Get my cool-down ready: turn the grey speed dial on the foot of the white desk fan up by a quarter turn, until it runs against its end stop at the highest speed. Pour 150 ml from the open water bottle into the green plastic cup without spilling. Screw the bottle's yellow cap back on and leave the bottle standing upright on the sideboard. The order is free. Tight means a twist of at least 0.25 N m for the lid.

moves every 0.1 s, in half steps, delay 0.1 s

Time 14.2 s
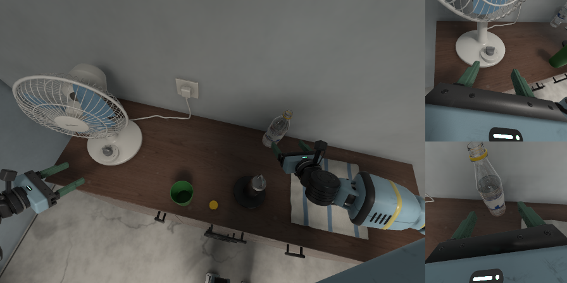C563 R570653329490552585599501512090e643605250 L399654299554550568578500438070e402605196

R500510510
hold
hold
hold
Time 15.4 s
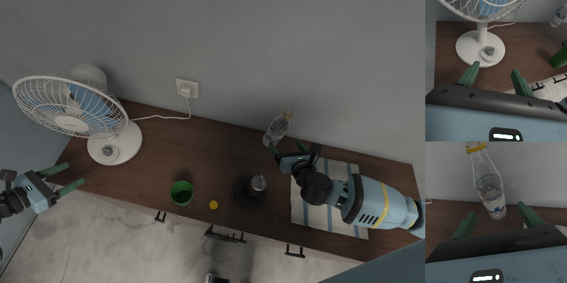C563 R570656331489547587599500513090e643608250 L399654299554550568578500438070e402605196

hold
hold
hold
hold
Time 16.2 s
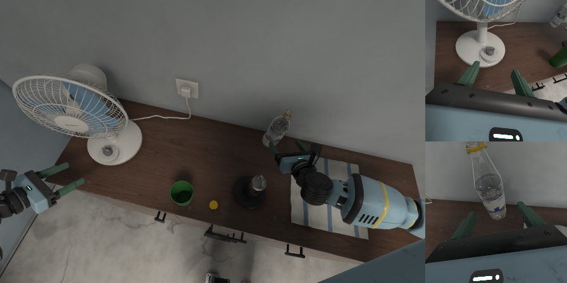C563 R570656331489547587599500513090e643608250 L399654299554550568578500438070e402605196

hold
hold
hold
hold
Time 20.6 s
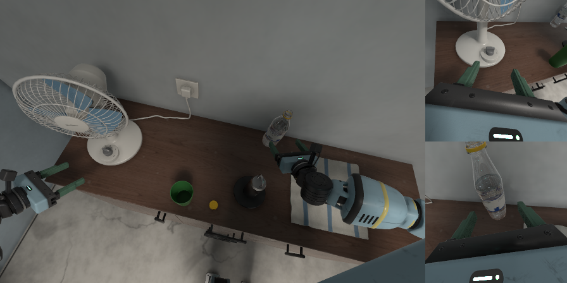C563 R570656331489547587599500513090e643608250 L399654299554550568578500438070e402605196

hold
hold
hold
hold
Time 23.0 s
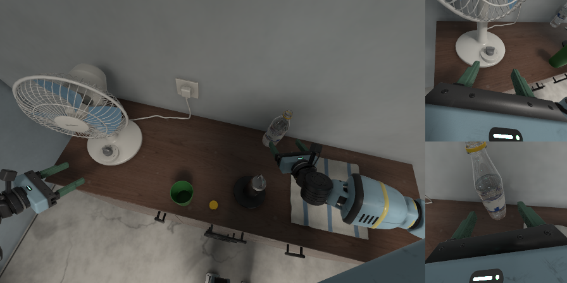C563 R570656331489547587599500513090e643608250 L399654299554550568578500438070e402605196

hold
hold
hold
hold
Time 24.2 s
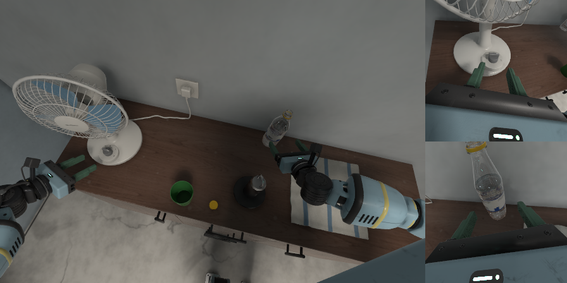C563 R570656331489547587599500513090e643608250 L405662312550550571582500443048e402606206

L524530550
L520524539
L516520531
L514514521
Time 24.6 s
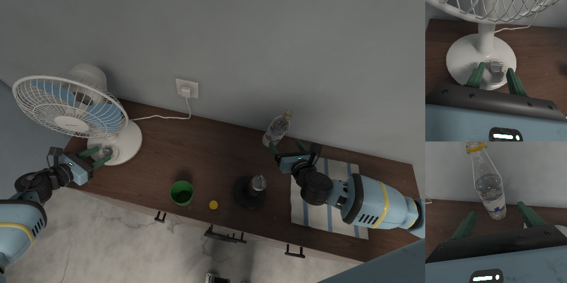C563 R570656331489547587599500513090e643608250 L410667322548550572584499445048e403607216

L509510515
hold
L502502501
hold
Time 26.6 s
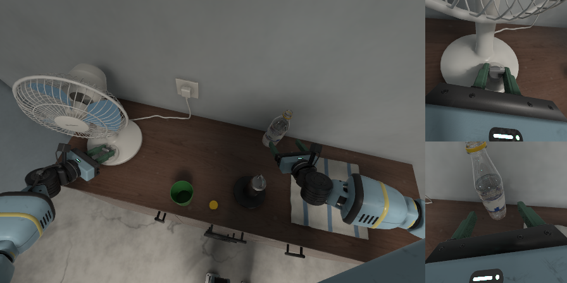C563 R570656331489547587599500513090e643608250 L412670327547550573584499446032e404607221

L501498498502512501500
L501498498500520503500
L501498498500526503500
L503498500502528501500
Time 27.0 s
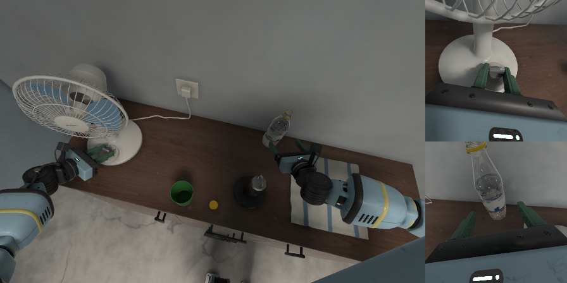C563 R570656331489547587599500513090e643609250 L413670326553550568579500438032e405608224

L503498500500526500500
L503498500500522500500
L503498500502516501500
L503498500502512501500
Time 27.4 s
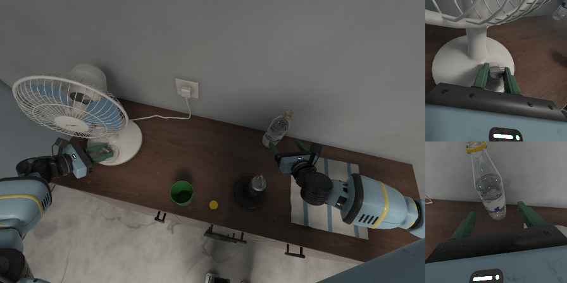C563 R570656331489547587599500513090e643608250 L413670326565550557566499425032e408609233

L503498500500510500500
hold
hold
L502498501502500501500
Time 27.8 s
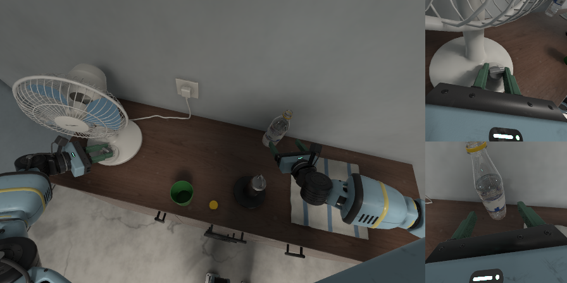C563 R569656331489547587599500513090e643608250 L413670326569550552561499420032e410610237

hold
hold
hold
hold
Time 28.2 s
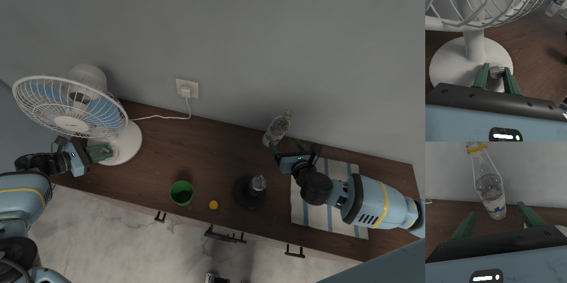C563 R570656331489547587599500513090e643608250 L413670326569550552561499420032e410610237

hold
L502498501502500501517
hold
hold
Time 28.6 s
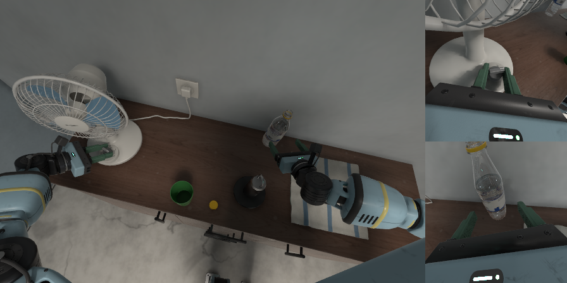C563 R570656331489547587599500513090e643608250 L413670326569550552560500420034e410610237

hold
hold
hold
hold
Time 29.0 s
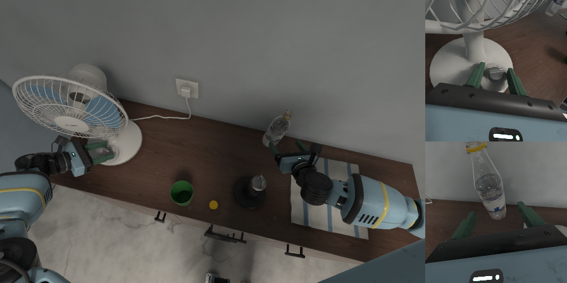C563 R570656331489547587599500513090e643608250 L413670326569550552560500420049e410609237

hold
hold
hold
hold
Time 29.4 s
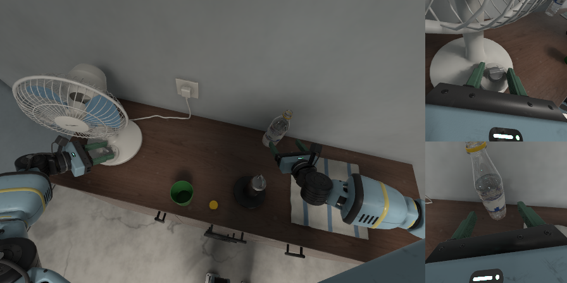C563 R570656331489547587599500513090e643609250 L413670326569550553560500420049e410609237

hold
hold
hold
hold
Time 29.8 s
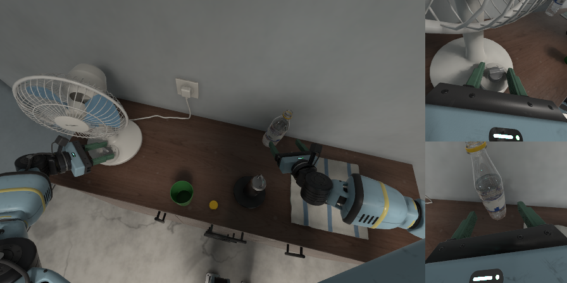C563 R570656331489547587599500513090e643609250 L413670326569550553561500420049e410609237

hold
hold
hold
hold
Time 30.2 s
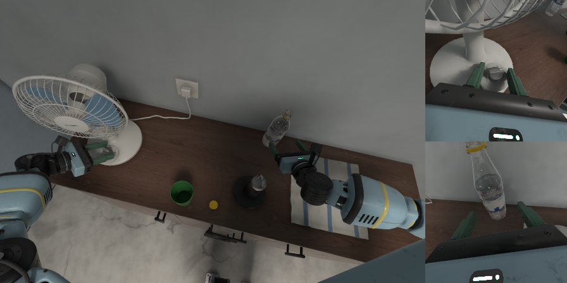C563 R570656331489547587599500513090e643608250 L413670326569550553561500420049e410609237

hold
hold
hold
hold
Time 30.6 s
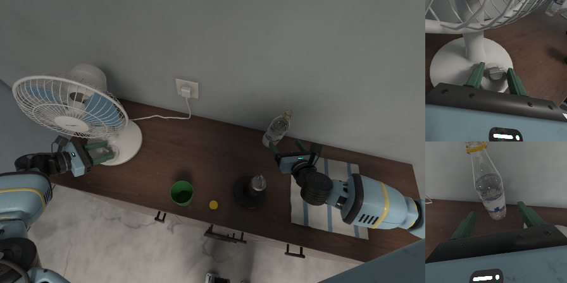C563 R570656331489547587599500513090e643608250 L413670326569550553561500420049e410609237

hold
hold
hold
hold
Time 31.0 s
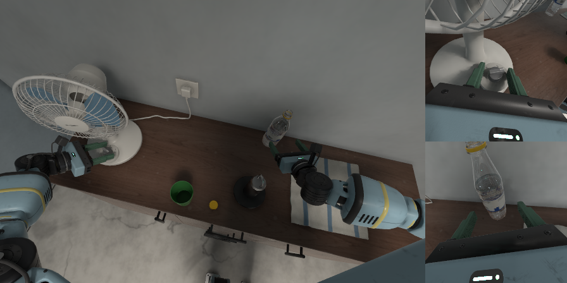C563 R570656331489547587599500513090e643608250 L413670326569550553561500420049e410609237

hold
hold
hold
hold
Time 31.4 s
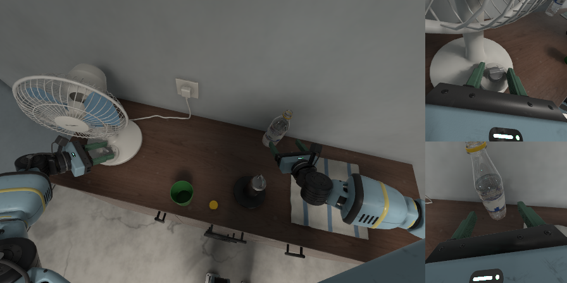C563 R570656331489547587599500513090e643608250 L413670326569550553561500420049e410609237

hold
hold
hold
hold
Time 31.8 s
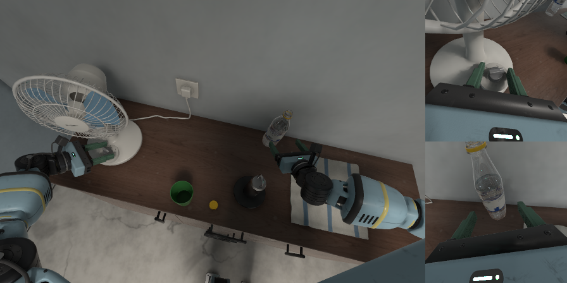C563 R570656331489547587599500513090e643608250 L413670326569550553561500420049e410609237

hold
hold
hold
R497506510500500500496 L489490489
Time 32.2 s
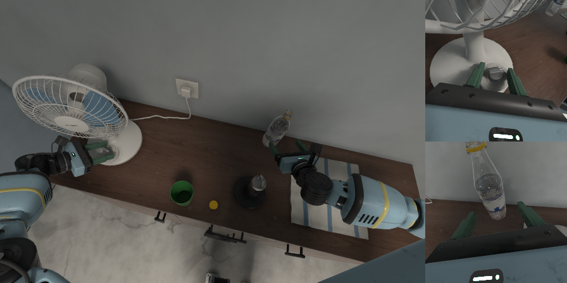C563 R570656331489547587599500513090e643608250 L413670326569550553561500420049e410609237

R493512522 L474478475500498500500
R490520535 L461466456500492500500
R490524545 L454456438498486499500
R488526547 L454454426500480500500
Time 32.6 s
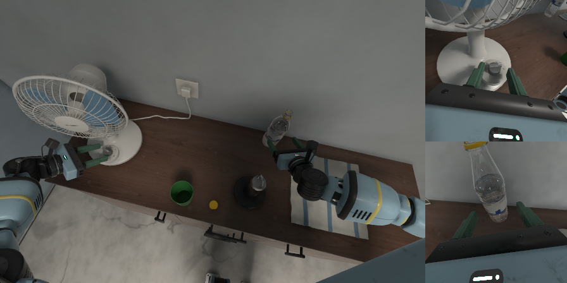C563 R568659336489547587599500513086e639610251 L408666321567550554563500422049e407608230

R491524544 L461458421501476498500e479500371
R494520536 L471466426501478498500e489502384
R496516528 L480472438500482500500
R497510520 L488480457500486500500
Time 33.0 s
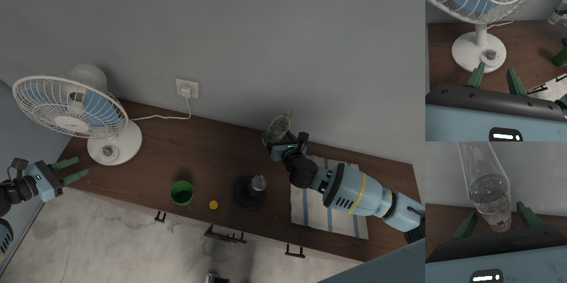C563 R566664345489547587599500512086e632614254 L400657305558550564574500433049e402607204

R499508514 L492488471500492500500
L496494486
R499502502 L498500496500498500500
hold
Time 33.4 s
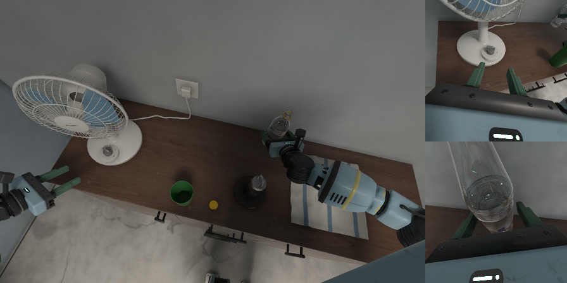C563 R566666348489547587599500513086e629615254 L398654298553550568579501438049e402606194

hold
hold
R500500500500500500460
R500500500500500500460
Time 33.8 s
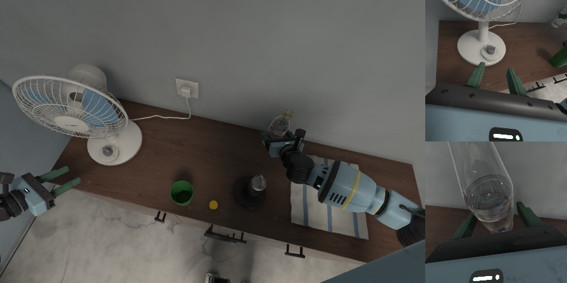C563 R566666348489547587599500513086e629615254 L398654298552550569579501439049e402606194

R500500500500500500460
R500500500500500500460
R500500500500500500490
R500500500500500500490
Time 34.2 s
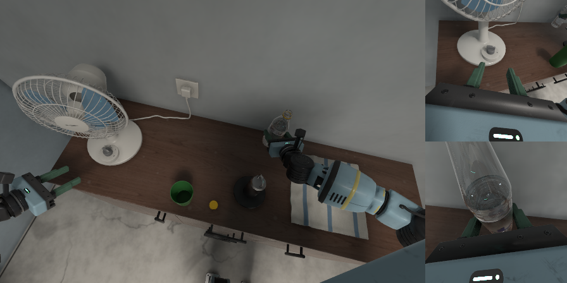C563 R566666348489547587599500512061e629615254 L398654298552550569579501439049e402606194

R500500500500500500490
R500500500500500500490
hold
hold
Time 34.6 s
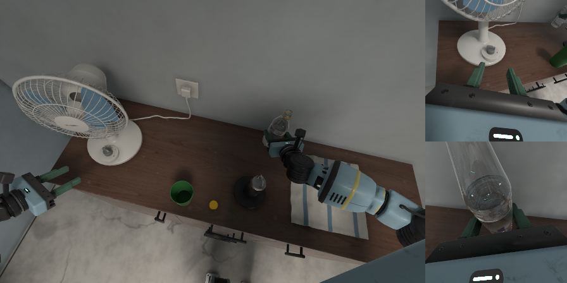C563 R566666348489547587599500512060e629615254 L398654298552550569579501439049e402606194

hold
hold
hold
hold
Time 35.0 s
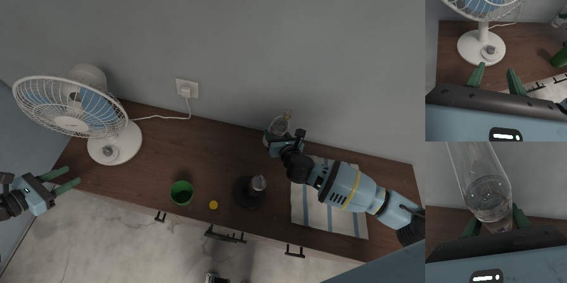C563 R566666348489547587599500512060e629615254 L398654298552550569579501439049e402606194

hold
hold
hold
hold
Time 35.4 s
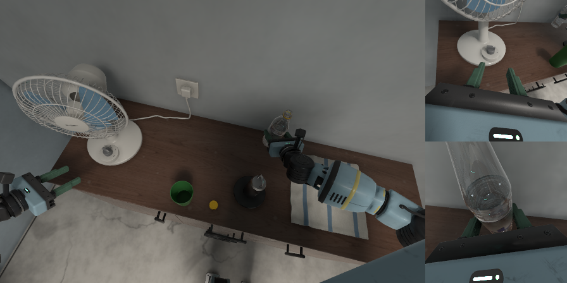C563 R566666348489547587599500512060e629615254 L398654298552550569579501439049e402606194

hold
hold
hold
hold
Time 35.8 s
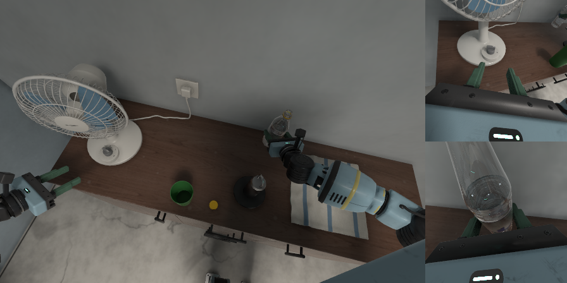C563 R566666348489547587599500512060e629615254 L398654298552550569579501439049e402606194

R499486494
R501472486
R505458461
R508458435503498500500
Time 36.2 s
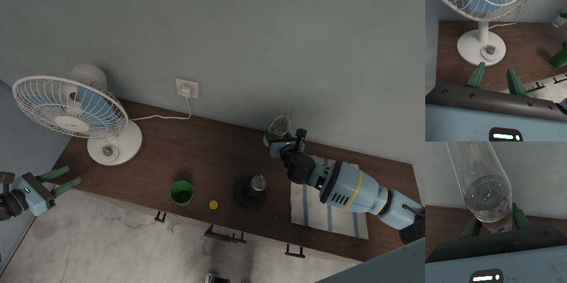C563 R566663347489548587599500512060e631614254 L398654298552550569579501439049e402606194

R510466413503488500500e565470480
R510476403500480500500
R511488409500478500500
R507492424500478500500e564512464 L500498500
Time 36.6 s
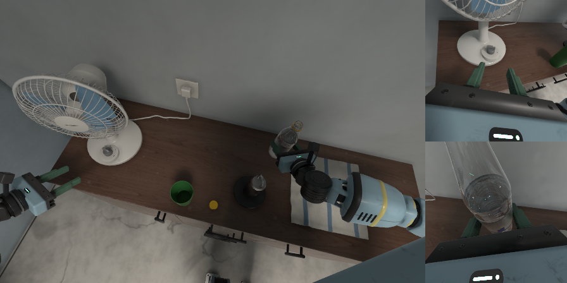C563 R568657330482547586598500520060e644608249 L398654298553550569579501439049e402606194

R503498428499478502500e564572451
R504500414499476502500e568608434
R508500399500474500500e567586428
R500496393503472500500e558542436
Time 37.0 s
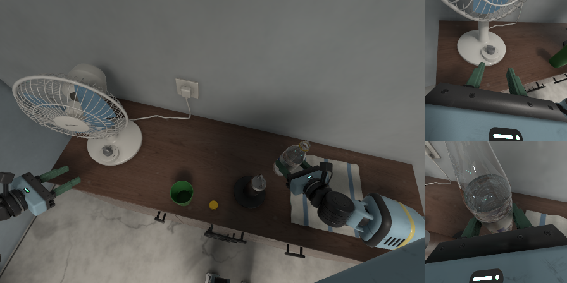C563 R569656315470548582594500534060e659620239 L398654298553550569579501439049e402606194

R487496390503470500500e546522445
R477500390500470500500e536518454
R469502391499470502500e526516464
R458500398496470502500e513508480
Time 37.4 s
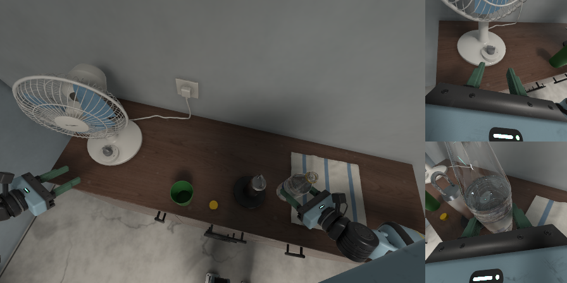C563 R568656289452547574583499555060e669627227 L398654298552550569579501439049e402606194

R448498405490470503500e500498500
R440502414481472505500e488490519
R437502425474474507500
R433500437471476508500
